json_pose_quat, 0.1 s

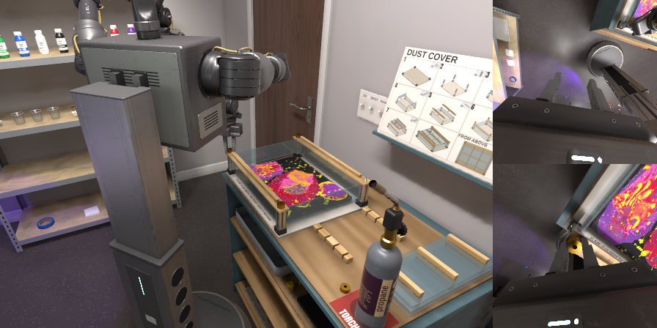R 454 14 973, 0 0 -100, 19 -98 0, 25. L 451 302 1303, 0 0 -100, -60 -80 0, 50. Base. Camera -634 -643 1588, 77 41 -48, 45 -89 -3
{"right": {"position": [0.454, 0.014, 0.973], "rotation": [0.001, -0.996, -0.093, 0.001], "gripper": 0.025}, "left": {"position": [0.451, 0.302, 1.303], "rotation": [0.000, 0.949, -0.315, 0.000], "gripper": 0.050}, "base": [0.000, 0.000, 0.000]}

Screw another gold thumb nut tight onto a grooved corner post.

{"right": {"position": [0.454, 0.013, 0.972], "rotation": [0.001, -0.988, 0.155, 0.001], "gripper": 0.016}, "left": {"position": [0.451, 0.301, 1.304]}}
